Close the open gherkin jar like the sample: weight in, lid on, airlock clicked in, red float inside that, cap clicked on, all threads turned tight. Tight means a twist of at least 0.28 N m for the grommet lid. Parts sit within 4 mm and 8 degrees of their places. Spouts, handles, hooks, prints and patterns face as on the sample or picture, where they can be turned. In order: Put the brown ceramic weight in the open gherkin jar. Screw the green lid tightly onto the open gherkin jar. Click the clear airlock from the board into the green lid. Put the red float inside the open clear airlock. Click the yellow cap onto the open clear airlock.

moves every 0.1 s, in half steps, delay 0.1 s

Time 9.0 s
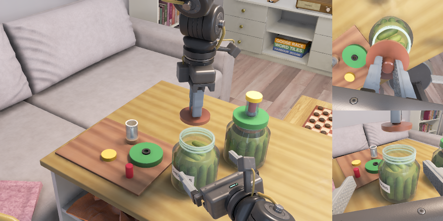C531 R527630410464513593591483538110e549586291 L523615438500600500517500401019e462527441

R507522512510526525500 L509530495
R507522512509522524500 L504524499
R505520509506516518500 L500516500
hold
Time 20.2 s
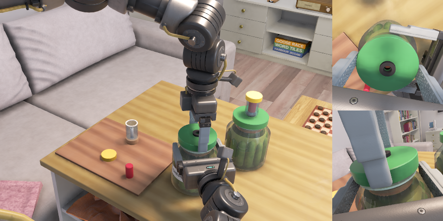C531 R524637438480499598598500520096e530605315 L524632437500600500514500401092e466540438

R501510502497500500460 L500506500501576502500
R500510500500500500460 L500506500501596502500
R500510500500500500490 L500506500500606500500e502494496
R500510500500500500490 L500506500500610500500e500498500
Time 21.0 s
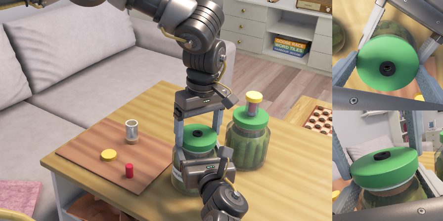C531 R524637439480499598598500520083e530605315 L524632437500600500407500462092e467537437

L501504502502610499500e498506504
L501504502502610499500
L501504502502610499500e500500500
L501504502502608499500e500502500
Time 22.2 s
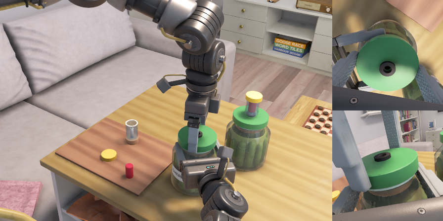C531 R524637439480499598598500520083e531605315 L524633437500600500534500594092e467538437

L504502499500610500500e500498500
L504502499500606500500e498502504
L503502498500588500500
L503502498500564500500
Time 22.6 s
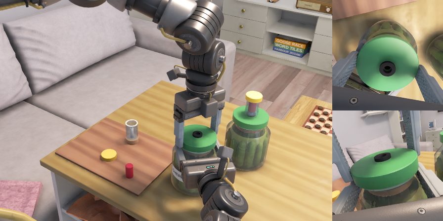C531 R524637439480499598598500520083e531605315 L524633437500600500589500546092e467538437

L503500498500534500500
hold
hold
L503500498500500500514
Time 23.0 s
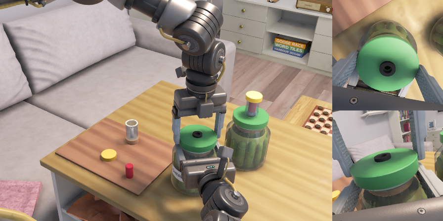C531 R524637438480499598598500520083e531605315 L524633437500600500597500526092e467536436

hold
hold
hold
L501502502500498500500
R500506500 L501502502500488500500
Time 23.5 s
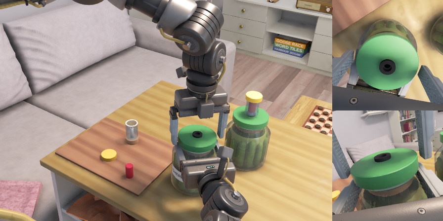C531 R524637438480499598598500520083e530605315 L524633437500600500597500526106e467536436

R500504500 L500502503498470501500
L501500502500442500500
L501500502500418500500
L500500500500406500500
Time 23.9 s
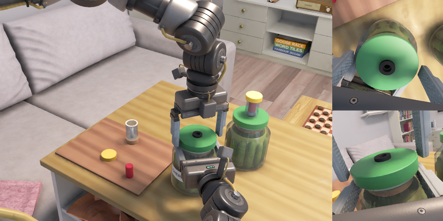C531 R524637438480499598598500520083e531605315 L524633437500600500589500546106e467538436

L498502501500404500500
L498502501500404500500
L500500500500404500500
L500500500500404500500
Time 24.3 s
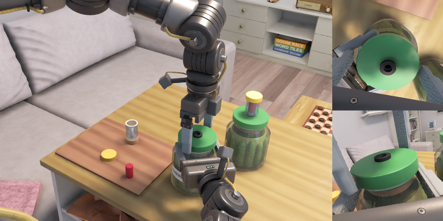C531 R524637439480500598598500520083e531605315 L524633437500600500541500591106e466542438

L501500502500408500500e499510498
L501502502500422500500
L500500500500442500500e500496500
L500500500500470500500
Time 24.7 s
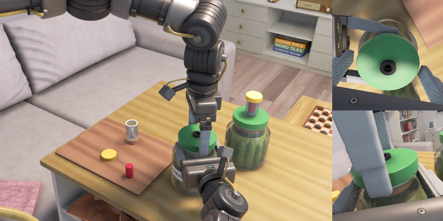C531 R524637439481499598598500519083e530605315 L524633437500600500479500598106e466545438

L501498502500490500500
L500502500
hold
hold
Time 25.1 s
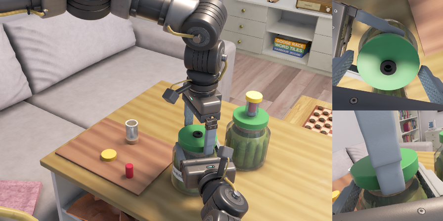C531 R524637439481500598598500519083e531605315 L524633437500600500466500594106e466544438

L500500500500500500460
L500500500500500500460
L500500500500500500460
L502500499500500500460
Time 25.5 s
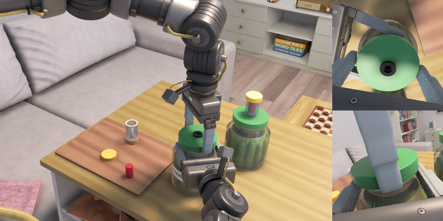C531 R524637439481500598598500519083e531605315 L524633437500600500465500594092e466544439

L502500499500504500490
L502500499500524500490
L502500499500548500490
L502500499500574500500
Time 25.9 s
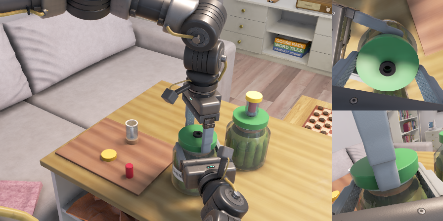C531 R524637439481499598598500519083e531605315 L524633437500600500471500596091e466544438

L502500499500592500500
L502500499500600500500
L502500499500602500500
L502500499500604500500
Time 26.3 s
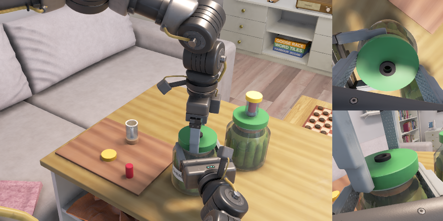C531 R524637439481499598598500519083e530605315 L524633437500600500529500596091e466540438

L502500499500602500500e502484493
L502500499500602500500e502498496
L502500499500596500500
L502500499500578500500
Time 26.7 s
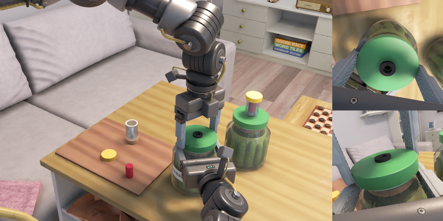C531 R524637439481499598598500519083e531605315 L524633437500600500585500553091e467538437

L500500497500550500500
L500500497500526500500
hold
hold
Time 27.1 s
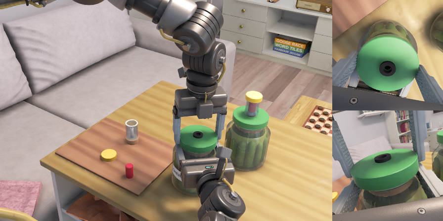C531 R524637439484499599599500516083e530606314 L524633437500600500598500520091e467536436

L499500498500512500518
hold
hold
hold
hold
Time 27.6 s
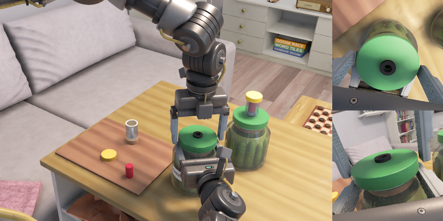C531 R524637438482499598598500518083e530606315 L524633437500600500599500517109e467536436

hold
L501496502
L501480502
L500460503
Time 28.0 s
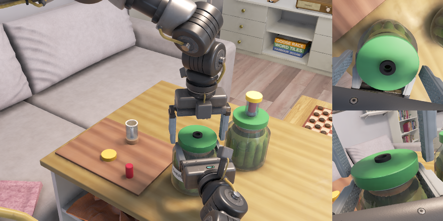C531 R524637438481499598598500519083e530605315 L524633437500600500599500514109e467536436

L490446510500494500500
L476446521500490500500
L454462542498486501500
L435486559498484501500
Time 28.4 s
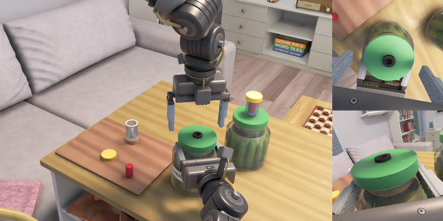C531 R524637438481499598598500519083e530605315 L522624439500600500598499518109e464528439

L422510572500482500500
L417522576500480500500e429516581
L415528577500480500500e424528581
L417532576498480501500
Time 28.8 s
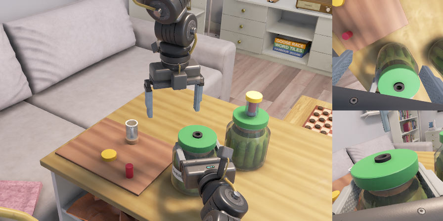C531 R524637438481499598598500519083e530605315 L507623452500600500595499530109e451526454

L419534574498480501500
L420540573500480500500
L425550569500480500500e430542550
L436556558500482500500e446550538
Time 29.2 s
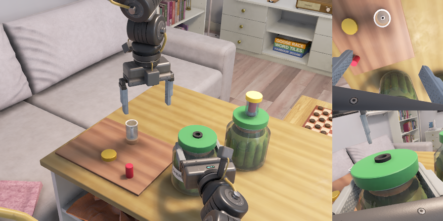C531 R524637438481499598598500519083e530605315 L490630467500600500590500543109e435532467

L459556538501488502500e469544522
L481546518501494502500
L495526504500496500500
L498510501500498500500
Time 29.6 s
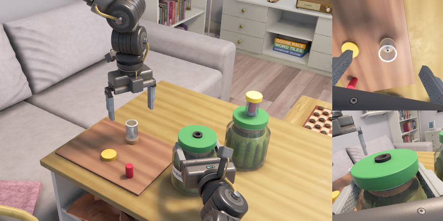C531 R524637439481500598598500519083e531605315 L481641476500600500586500551109e428540472

hold
hold
hold
hold
L503500500
